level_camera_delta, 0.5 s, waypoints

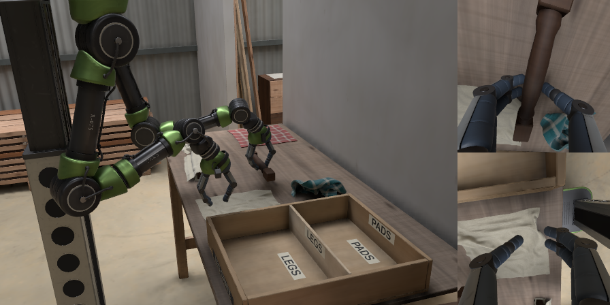R -60 579 1157, 0 100 0, -98 0 -22, 33, tips 0 -26 145, 12 25 147, -12 25 147. L 99 609 1494, 5 100 2, 94 -5 35, 25, tips 0 20 145, 12 -21 147, -12 -24 146. Base. Camera 685, -2 35 94, 100 4 0

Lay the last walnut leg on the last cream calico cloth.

R500500500500500500499t500500500i500500500m500501500 L440506313500494500485t500485495i500511497m500512496 B500500500
